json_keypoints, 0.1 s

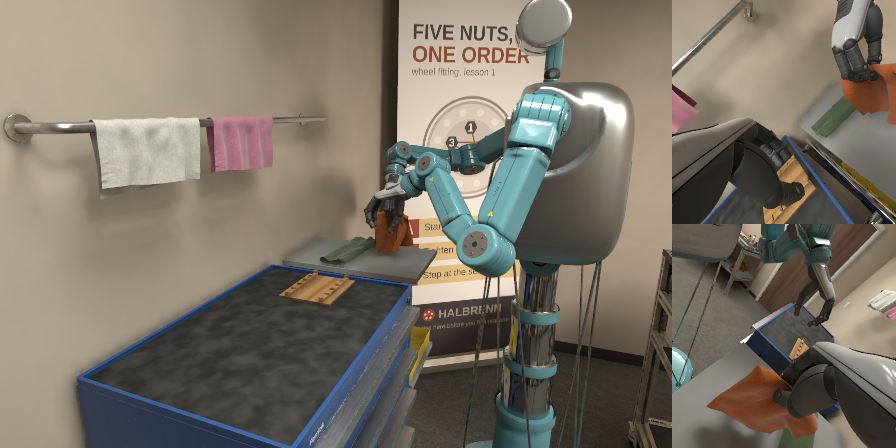R 450 -55 1108, 0 0 -100, -7 100 0, 0, tips 15 45 122, 20 58 124, 4 57 123. L 400 172 1132, 21 -2 -98, -97 8 -21, 36, tips 15 -21 124, 21 -72 125, 4 -72 125. Base. Camera -27 1288 1439, 44 -86 -24, -89 -46 -1
{"right": {"points": [449.3, -55.1, 1227.8, 450.3, -65.0, 1107.8, 448.9, -45.1, 1107.8], "thumb": [14.9, 44.7, 121.6], "index": [20.4, 57.7, 124.5], "middle": [4.3, 56.7, 123.3]}, "left": {"points": [375.5, 174.5, 1249.6, 373.0, 174.4, 1126.4, 427.8, 169.7, 1138.2], "thumb": [15.1, -21.1, 124.3], "index": [20.8, -72.3, 125.3], "middle": [4.1, -72.4, 125.3]}, "base": [0.0, 0.0, 0.000]}

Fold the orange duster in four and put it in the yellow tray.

{"right": {"points": [449.3, -55.0, 1227.8, 450.2, -64.9, 1107.8, 448.8, -45.0, 1107.8], "thumb": [18.3, 63.0, 112.6], "index": [19.8, 42.7, 118.2], "middle": [4.9, 52.8, 121.3]}, "left": {"thumb": [15.3, -21.1, 124.3], "index": [20.7, -72.4, 125.3], "middle": [4.1, -72.5, 125.2]}, "base": [-0.1, 0.2, 0.000]}
